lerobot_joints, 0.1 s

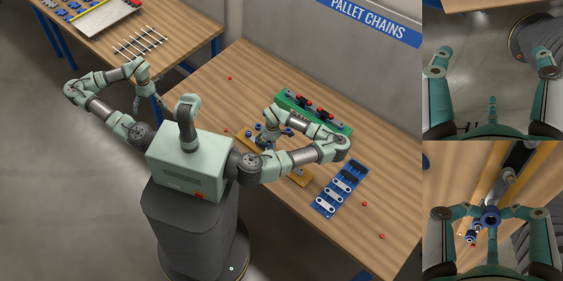R joints 78 55 -86 133 -134 109 67, 362 -227 895, 0 2 -100, -91 41 1, 27, tips 0 -25 132, 17 11 132, -17 10 132. L joints 105 78 -93 132 -120 119 -76, 331 361 1009, 0 0 -100, 0 -100 0, 142, tips 0 82 147, 71 -41 147, -71 -41 147. Torso joints 359. Base. Camera -574 -346 2294, 51 23 -83, 35 -94 -4
{"right_j1.pos": 77.6, "right_j2.pos": 54.6, "right_j3.pos": -85.7, "right_j4.pos": 132.8, "right_j5.pos": -134.1, "right_j6.pos": 108.9, "right_j7.pos": 66.8, "right_grip.pos": 19, "right_thumb_x.pos": 0.0, "right_thumb_y.pos": -25.1, "right_thumb_z.pos": 131.7, "right_index_x.pos": 16.9, "right_index_y.pos": 10.9, "right_index_z.pos": 132.0, "right_middle_x.pos": -16.7, "right_middle_y.pos": 9.7, "right_middle_z.pos": 132.4, "left_j1.pos": 105.1, "left_j2.pos": 77.8, "left_j3.pos": -92.9, "left_j4.pos": 131.7, "left_j5.pos": -120.2, "left_j6.pos": 119.2, "left_j7.pos": -76.1, "left_grip.pos": 100, "left_thumb_x.pos": 0.0, "left_thumb_y.pos": 82.0, "left_thumb_z.pos": 146.6, "left_index_x.pos": 71.1, "left_index_y.pos": -41.0, "left_index_z.pos": 146.5, "left_middle_x.pos": -71.1, "left_middle_y.pos": -41.0, "left_middle_z.pos": 146.5, "t1.pos": 358.5, "forward.pos": 0.0, "left.pos": 0.0, "turn_left.pos": 0.0}

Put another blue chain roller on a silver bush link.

{"right_j1.pos": 75.8, "right_j2.pos": 54.8, "right_j3.pos": -86.1, "right_j4.pos": 132.3, "right_j5.pos": -135.2, "right_j6.pos": 107.3, "right_j7.pos": 67.0, "right_grip.pos": 8, "right_thumb_x.pos": 0.0, "right_thumb_y.pos": -10.7, "right_thumb_z.pos": 123.0, "right_index_x.pos": -3.6, "right_index_y.pos": 0.5, "right_index_z.pos": 116.9, "right_middle_x.pos": 3.5, "right_middle_y.pos": -1.6, "right_middle_z.pos": 117.0, "left_j1.pos": 105.1, "left_j2.pos": 77.8, "left_j3.pos": -92.9, "left_j4.pos": 131.6, "left_j5.pos": -120.2, "left_j6.pos": 119.2, "left_j7.pos": -76.1, "left_grip.pos": 100, "left_thumb_x.pos": 0.0, "left_thumb_y.pos": 82.0, "left_thumb_z.pos": 146.6, "left_index_x.pos": 71.1, "left_index_y.pos": -41.0, "left_index_z.pos": 146.5, "left_middle_x.pos": -71.1, "left_middle_y.pos": -41.0, "left_middle_z.pos": 146.5, "t1.pos": 358.6, "forward.pos": 0.0, "left.pos": -0.1, "turn_left.pos": 0.0}
